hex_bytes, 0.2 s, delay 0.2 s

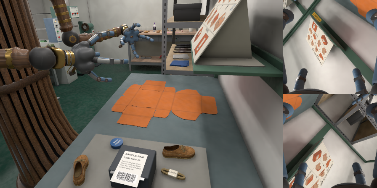R -152 196 793, 69 19 70, 13 -98 13, 190, tips 0 -105 179, 104 0 179, 0 104 179, -104 0 179. L -30 196 1198, 39 19 -90, -8 98 17, 189, tips 0 104 179, 104 0 179, 0 -104 179, -105 0 179. Base. Camera 500, -2 44 90, 100 4 0

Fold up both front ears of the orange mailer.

7FB6C983880080080007C8008008008008008008008008008008008007F293583C800800800082800800800800800800800800800800800800800800800
